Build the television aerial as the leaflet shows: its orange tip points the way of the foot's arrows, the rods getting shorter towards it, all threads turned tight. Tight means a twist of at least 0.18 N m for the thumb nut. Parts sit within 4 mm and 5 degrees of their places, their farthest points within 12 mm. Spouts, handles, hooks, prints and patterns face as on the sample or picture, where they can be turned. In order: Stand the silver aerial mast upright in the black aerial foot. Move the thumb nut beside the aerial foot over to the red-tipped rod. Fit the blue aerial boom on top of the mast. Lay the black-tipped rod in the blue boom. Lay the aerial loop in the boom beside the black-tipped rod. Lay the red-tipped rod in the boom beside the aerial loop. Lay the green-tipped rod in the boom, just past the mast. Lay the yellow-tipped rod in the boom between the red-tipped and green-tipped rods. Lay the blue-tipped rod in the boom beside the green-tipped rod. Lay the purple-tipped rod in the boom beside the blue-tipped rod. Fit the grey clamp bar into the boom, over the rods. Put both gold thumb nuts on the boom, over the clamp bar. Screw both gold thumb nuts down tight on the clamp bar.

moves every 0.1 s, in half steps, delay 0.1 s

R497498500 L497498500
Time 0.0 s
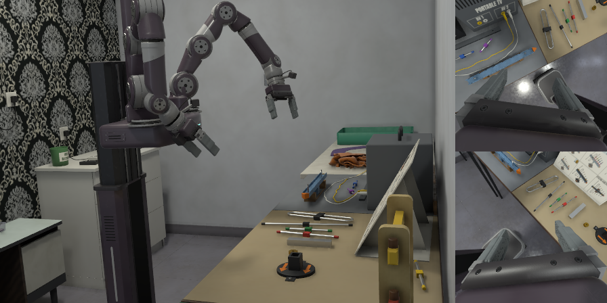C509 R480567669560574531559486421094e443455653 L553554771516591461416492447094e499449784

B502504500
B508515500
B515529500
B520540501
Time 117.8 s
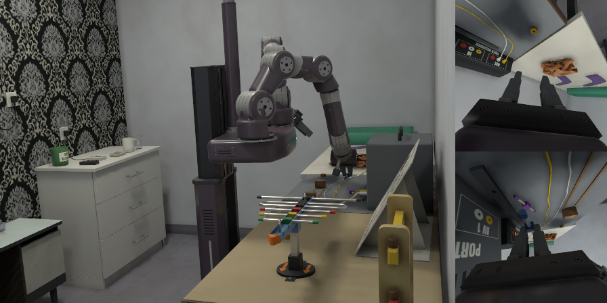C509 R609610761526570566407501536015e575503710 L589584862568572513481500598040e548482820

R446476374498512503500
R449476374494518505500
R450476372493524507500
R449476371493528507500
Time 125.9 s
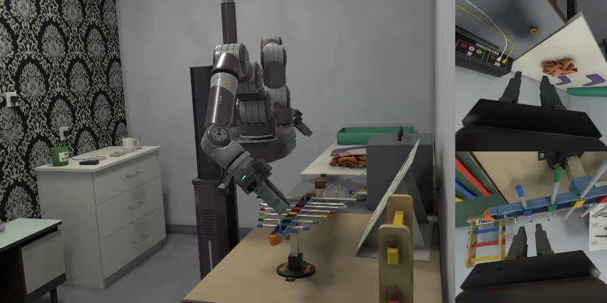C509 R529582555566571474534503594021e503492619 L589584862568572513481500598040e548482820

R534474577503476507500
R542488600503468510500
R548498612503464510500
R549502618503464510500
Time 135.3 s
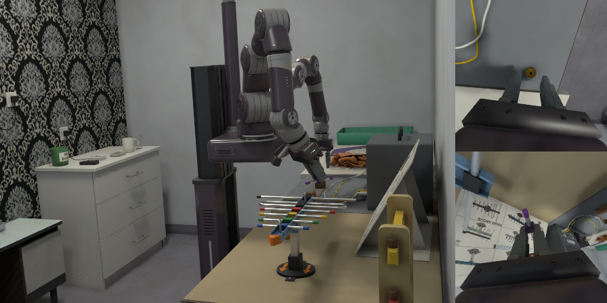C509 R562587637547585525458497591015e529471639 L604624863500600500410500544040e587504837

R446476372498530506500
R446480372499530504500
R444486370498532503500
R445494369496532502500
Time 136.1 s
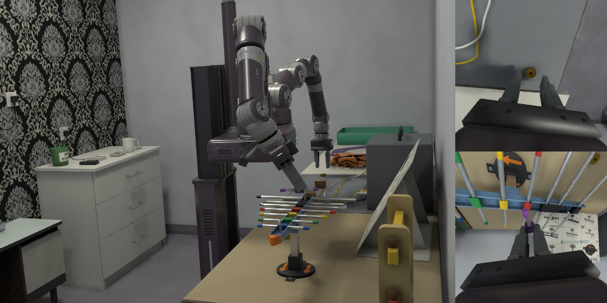C509 R540581582550587501503497600015e514481625 L604624863500600500410500544040e587504837

R445500369494532498500
R446500372494530498500
R449504378492528497500
R458508400494524498500
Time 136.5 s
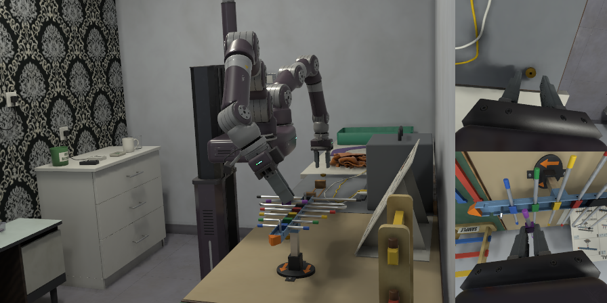C509 R529581554550586488524500597015e508494615 L604624863500600500410500544040e587504837

R468512427496520499500
R483510459496512499500
R493508483
R496504495
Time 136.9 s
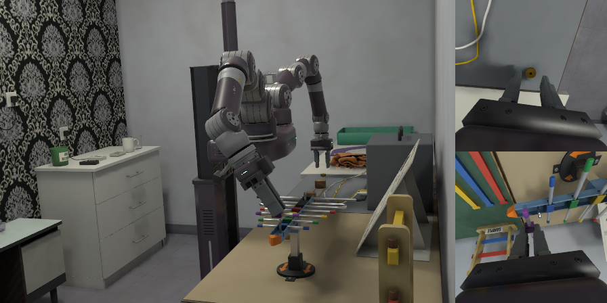C509 R524584541549585480535502594015e506502612 L604624863500600500410500544040e587504837

hold
hold
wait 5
L502500501
R502500501 L503502502
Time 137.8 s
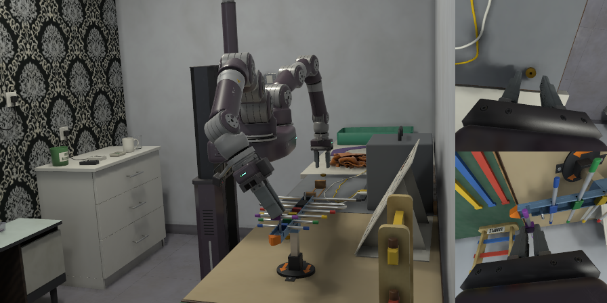C509 R523584540549585479535502594015e506503612 L604624863500600500410500544040e587504837

hold
R500498503
hold
hold
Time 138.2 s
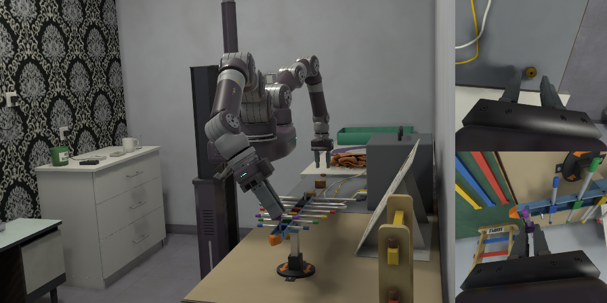C509 R524584541549584479535502594015e506502612 L604624863500600500410500544040e587504837

R500504500
R500510500
R500518500498500499500
R500524500
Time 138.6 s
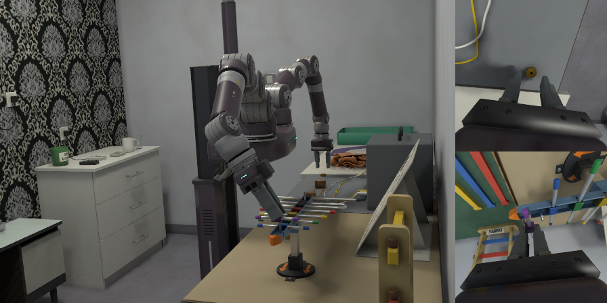C509 R524587541550584479535503594015e506504611 L604624863500600500410500544040e587504837

R500528500498500499500
R500524500
R500520500498500499500
R499518502
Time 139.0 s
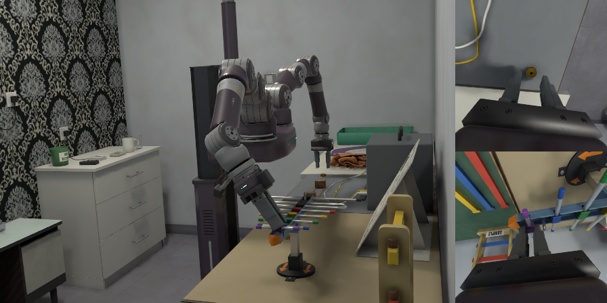C509 R524592540550584479535503594015e505507610 L604624863500600500410500544040e587504837

R499512502
R500506500
R502504501
hold
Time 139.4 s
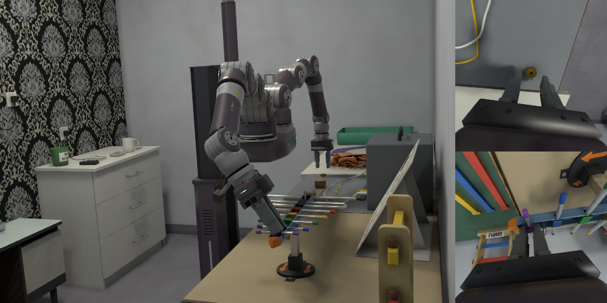C509 R523594540550584478535504594015e505508610 L604624863501600500410500544040e587504837

hold
R500498500500500500500
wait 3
R500498500500500500510
R500498500500500500506
hold
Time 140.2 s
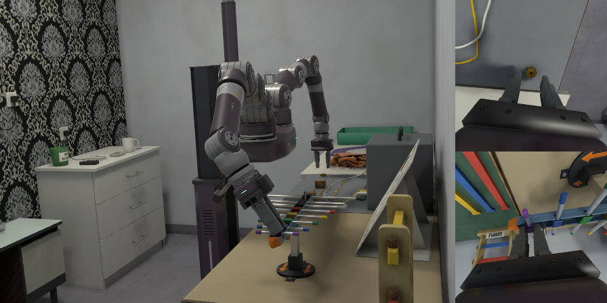C509 R523594540550584478535504594025e505508610 L604624863500600500410500544040e587504837

hold
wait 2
L500506503
L500516503502502501500
L500528503502504501500
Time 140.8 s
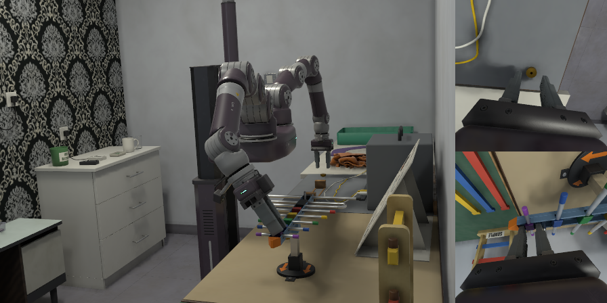C509 R523594540550584478535504594021e505508610 L604625864500600500410500544040e587506838

L502534501500504500500
L500534500
L499528502
L499518502
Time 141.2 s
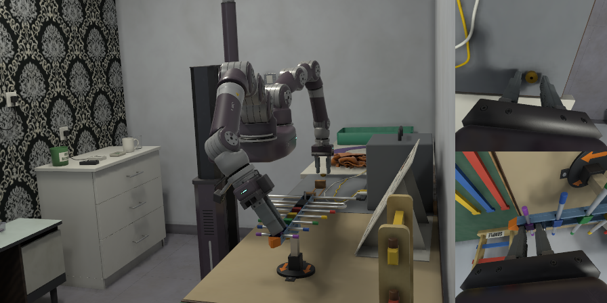C509 R523594540550584478535504594021e505508610 L604632864500600500411500546040e588512839

L500510500
hold
hold
L500498500500500500460
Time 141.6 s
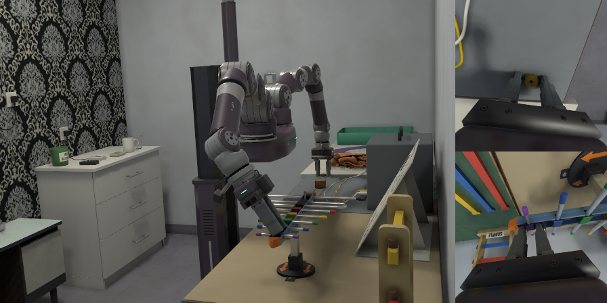C509 R523594540550584478535504594021e505508610 L604634864500600500411500546040e589513839

hold
hold
hold
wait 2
R500490503 L500490503
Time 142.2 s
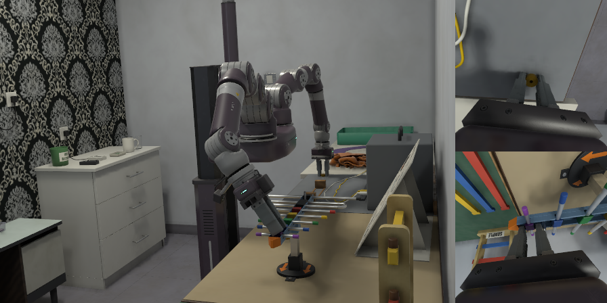C509 R523594540550584478535504594021e505508610 L604634864500600500411500546024e589513839

R500478503 L499476502
R502458501 L497458500502504501500
R500442503 L494444501505508503500
R506438519502496501500 L488440504513516506500
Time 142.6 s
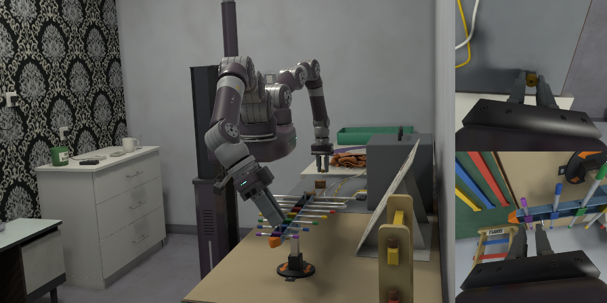C509 R524586540550584478535504594021e505503612 L604626864499600502413498548024e588506837

R516448540502490501500 L479442505519524508500
R527466570500484503500 L475446504520530509500
R537484597502478504500 L474446506520536509500
R548502617504474505500 L474446506519540504500
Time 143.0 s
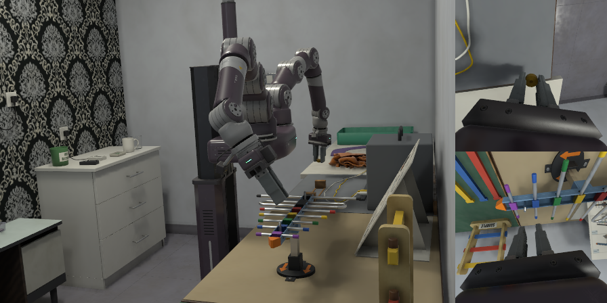C509 R529578554550585483525504597021e508488619 L599614865496598517426485565024e585493831

R552512624504472505500 L476446503517542497500
R552518627505470503500 L478448499512540489500
R552520627507470505500 L478450497507538483500
R554522626505470503500 L481454496504536476500
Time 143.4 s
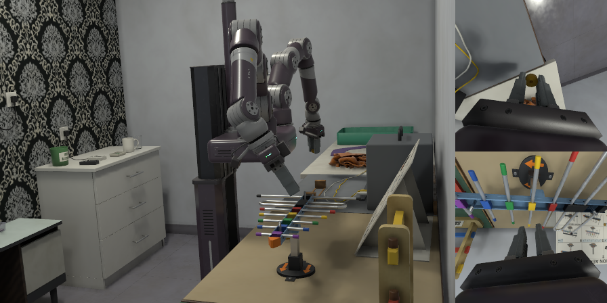C509 R539581581549587495505503600021e515478628 L594602865510596526447483583024e574483824

R554522626506470502540 L483456496502534472500
R552520627504470501540 L486458495500532468500
R554520628504470501539 L490460498500530466500
R554520628506470499500 L492462497500526461500
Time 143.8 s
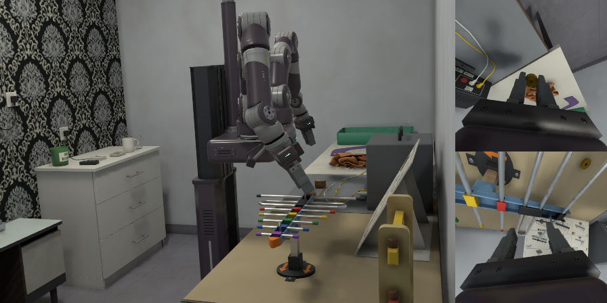C509 R550586608547588507483501599072e521473634 L591593863538590522465492593024e561478823

R555520627506470499500 L492462497499522460500
R554520626506470499500 L491464496499520463500
R554522626506470499500 L492470497500516468500
R554520626505470496500 L496480499501510478500
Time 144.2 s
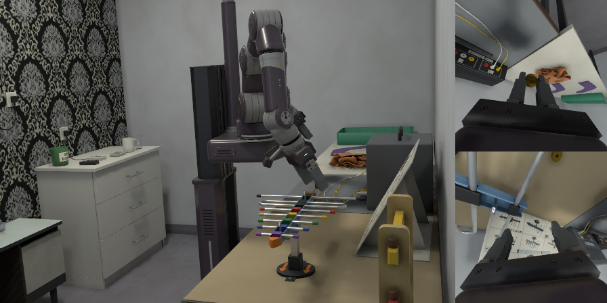C509 R561591635544587520462497593080e531473639 L589585862563576515478499597024e550478826

R554520626506472495500 L500490500501506488500
R552520624506472495500 L501496498
R552520624505472493500
R551518626505472493500
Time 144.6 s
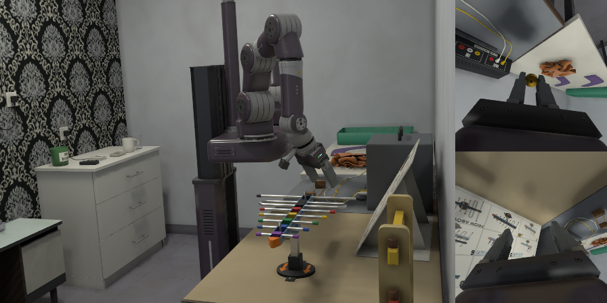C509 R572595662542585532444496583080e545477648 L589584862568572514480500598024e548479826

R551518626506472495500
R551518626507472493500
R551520626507472490500
R549518625508472489500
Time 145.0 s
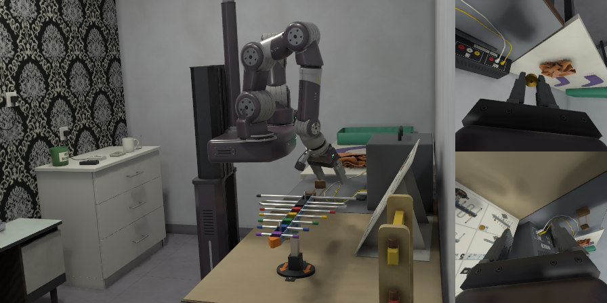C509 R583599690537582543428496569080e560483664 L589584862568572514480500598024e548479826

R550518623508472489500
R550518623508472489500 L498498499
R547518624509474491500
R549518622507478493500 L498498499500500497500
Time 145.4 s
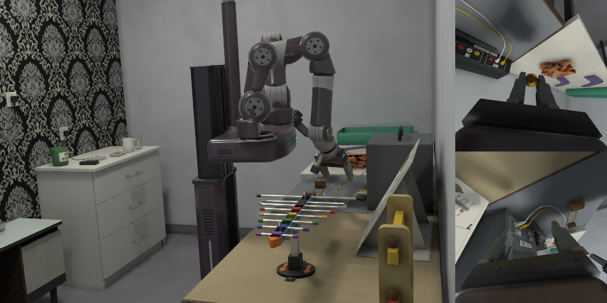C509 R594604716533577554415498553080e571490684 L589584863568572514480500598024e548479826

R551518622506482492500
R550518621505488493500
R550518621
R550520621503498500500
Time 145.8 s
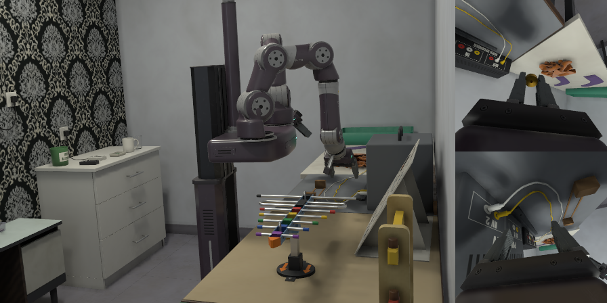C509 R605608743530575559411500545080e575497703 L589584863568572514480500598024e548479827

R551520619
R551518619
R551518619
R550520616
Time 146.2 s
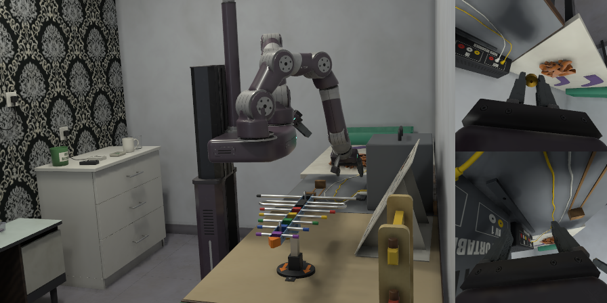C509 R616612769530574560411500545080e576506719 L589584863568572514480500598024e548479827

R546522608
R537524587
R526524560
R514518532
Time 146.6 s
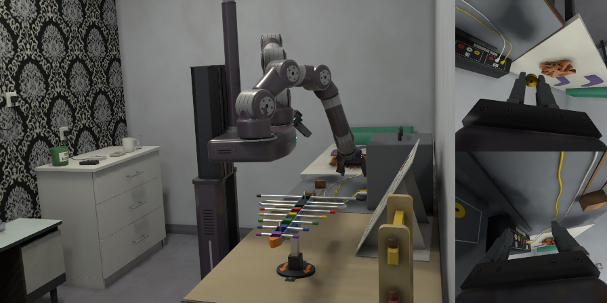C509 R624618788530574560411500545080e578516730 L589584863568572514480500598024e548479826

R505510513
R500506503500500500500
hold
hold
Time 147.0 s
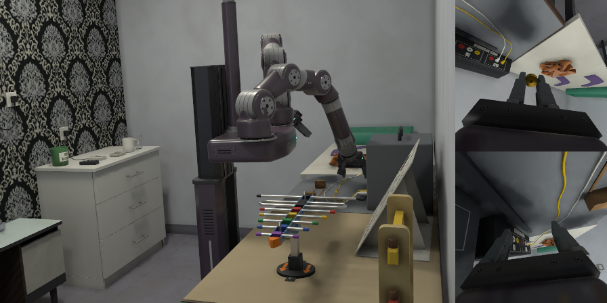C509 R625619790530574560411500545080e578519731 L589584863568572514480500598024e548479827

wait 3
R498498496 L498496496
L499496494
hold
hold
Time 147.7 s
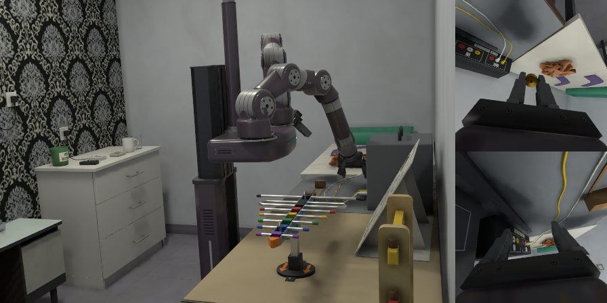C509 R625619790530574560411500545080e578519731 L589584862568572514480500598024e548479826

hold
R504504498
R511510495
R518516495
R522522496
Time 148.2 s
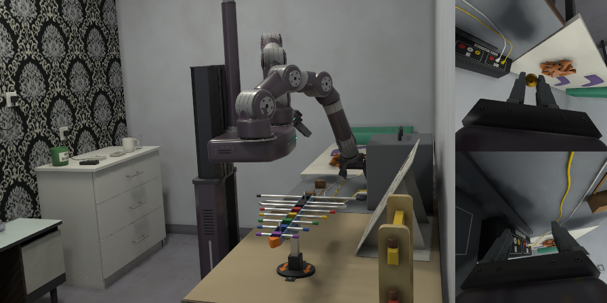C509 R627622790530574560411500545080e579521730 L589584862568572514480500598024e548479826

R520528497
R513530499
R507528500
R502524501
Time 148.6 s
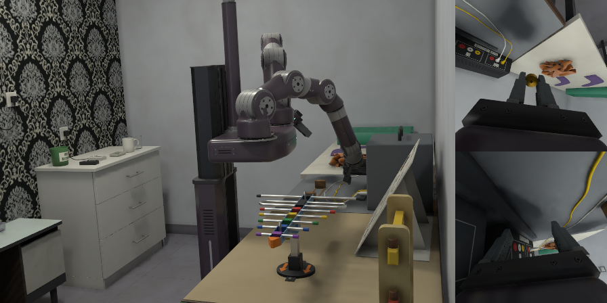C509 R630628790530574560411500545080e582529730 L589584862568572514480500598024e548479826

R497518500500498500500
R493510500500496500500
R490504498500494500500
R485500497500492500460
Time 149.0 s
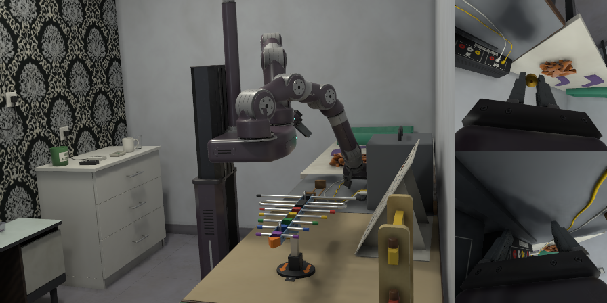C509 R629631790528575560409500543080e582531730 L589584862568572514480500598024e548479826

R483498496500492500460
R482498497500490500460
R487498498500492500460
R491500496500496500460
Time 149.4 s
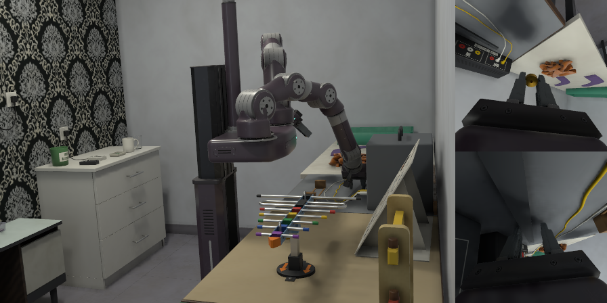C509 R626631790524575562407500537022e582530730 L589584862568572514480500598024e548479826

hold
R497500498
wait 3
R498492499
R498484499
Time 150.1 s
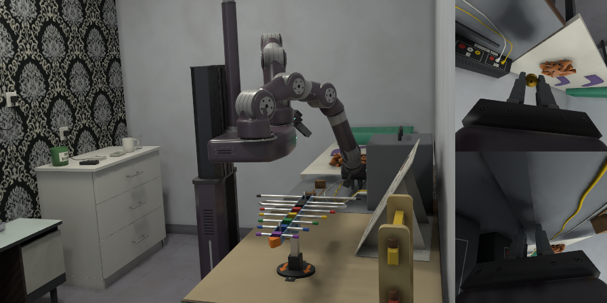C509 R626631789524575562407500536021e582530730 L589584862568572514480500598024e548479826

R498468499
R497454500
R494438501
R492428501
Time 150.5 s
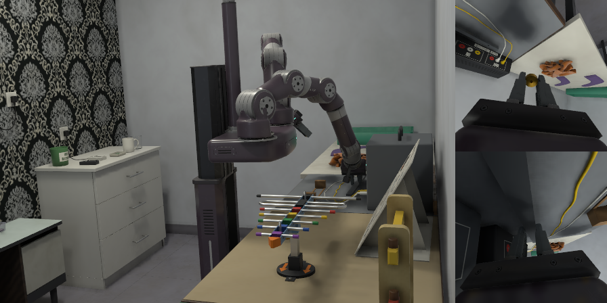C509 R625624790524575562407500536021e581521730 L589584862568572514480500598024e548479826

R489426502
R488434504
R488450504
R492466501
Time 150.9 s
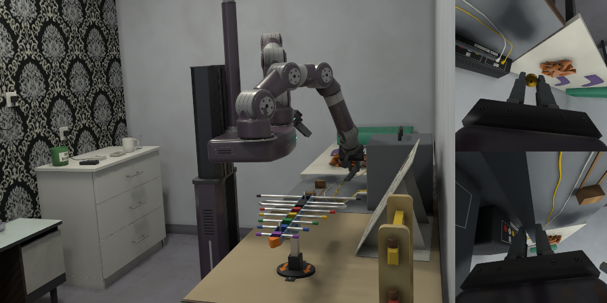C509 R623610790524575562407500536021e578509729 L589584862568572514480500598024e548479826

R496482499
hold
hold
hold
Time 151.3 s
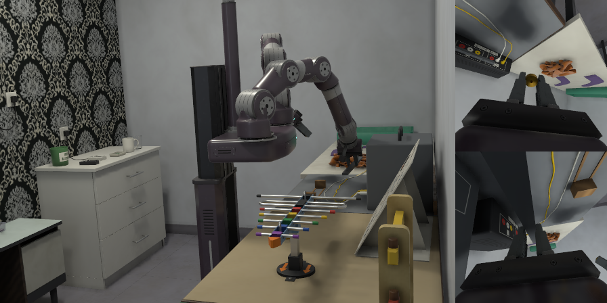C509 R623607791524575562407500536021e577507729 L589584862568572514480500598024e548479826

B498496500
B495488500
B492478500
R495494494 B489470500
B486462499
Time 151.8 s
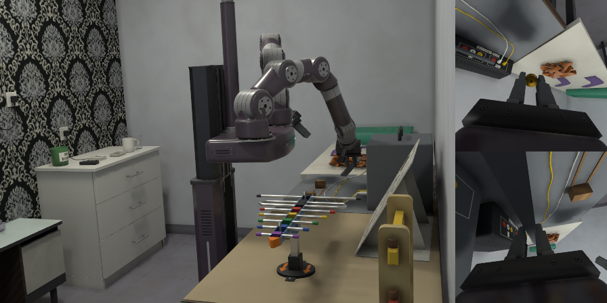C509 R619607785524575562407500536021e572507721 L586584857568572513480500598024e543478819

B484455499
B482449500
B480444500
B478440499
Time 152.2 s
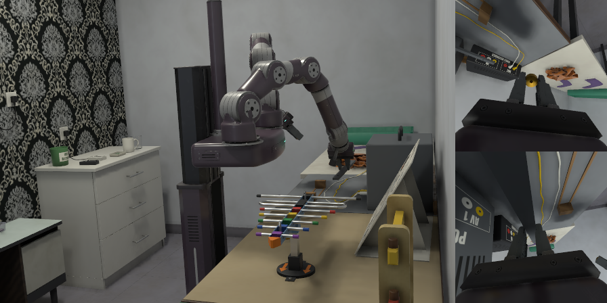C509 R606607767524575562407500536021e559507703 L573584839568572514480500598024e530478800

B477437499
B476435500
B476435500
B476436500
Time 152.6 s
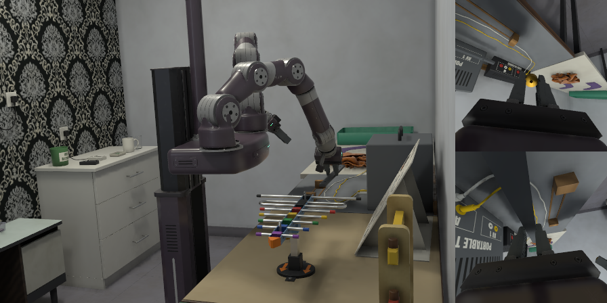C509 R589607743524575562407500537021e541507679 L556584815568572514480500598024e512479776

B477438499
B478441499
B480445500
B482451500
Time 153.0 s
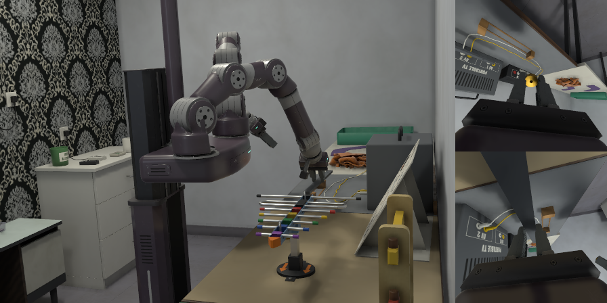C509 R572606720524575562407500537021e525507656 L539584792568572513481500598024e496479754

B484458500
B487465499
B490472500
B493481500
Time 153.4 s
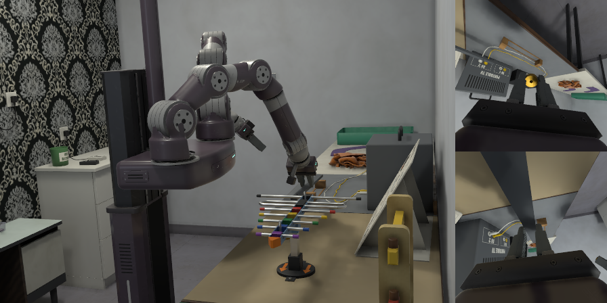C509 R561606705525575562407500537021e515507643 L528584777569572513481500598024e487479740

B497490500
hold
hold
hold
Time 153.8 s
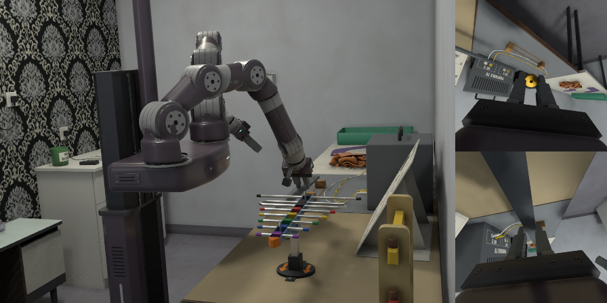C509 R559607702525575562407500537021e514507640 L526584773568572513481500598024e485479738

hold
hold
hold
hold
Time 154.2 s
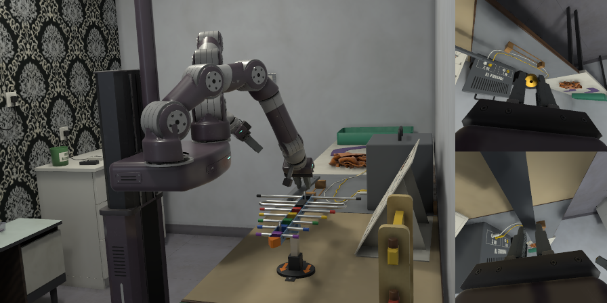C509 R559606702525575562407500537021e514507640 L526584773568572513481500598024e485479738

hold
hold
hold
R496492488 L506496487500504500500
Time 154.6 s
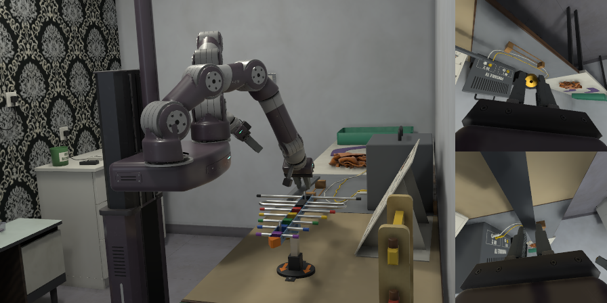C509 R559607702524575562407500537021e514507640 L527584774568572513481500598024e485479738

R494486474 L516498474500508503500
R489476453 L528498456501516506500
R486466436 L541496438503522507500
R482456421499498502500 L552494422503528507500
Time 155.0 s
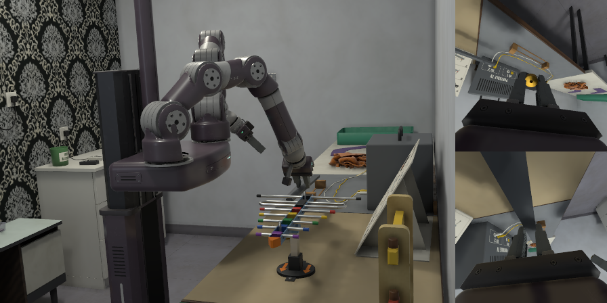C509 R558603695525575562407500537021e513500635 L531584767567574508489499599024e490477735

R481452409 L559494412503534507500
R479450405 L563496407500536507500
R477450403500498500500 L564496406500536507500
R477448403 L564494406499536504500
